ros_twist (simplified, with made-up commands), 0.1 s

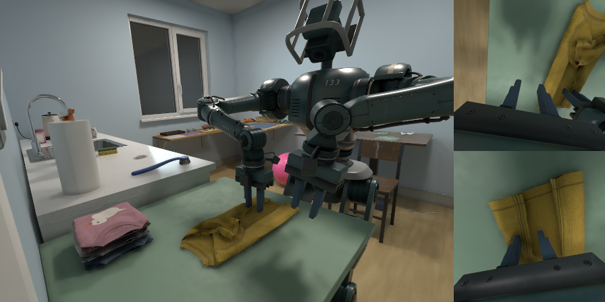R 417 -36 860, 0 0 -100, -1 100 0, 33. L 464 151 937, 0 -21 -98, 1 -98 21, 34. Base. Camera 897 369 1182, -66 -71 -23, -72 69 -5

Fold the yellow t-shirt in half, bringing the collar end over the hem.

right_twist: {linear: {x: 0.000, y: 0.001, z: -0.003}, angular: {x: 0.00, y: 0.00, z: 0.00}}
right_gripper: {position: 0.033}
left_twist: {linear: {x: 0.000, y: 0.000, z: 0.000}, angular: {x: 0.00, y: 0.00, z: 0.00}}
left_gripper: {position: 0.034}
cmd_vel: {linear: {x: 0.000, y: 0.000}, angular: {z: 0.00}}
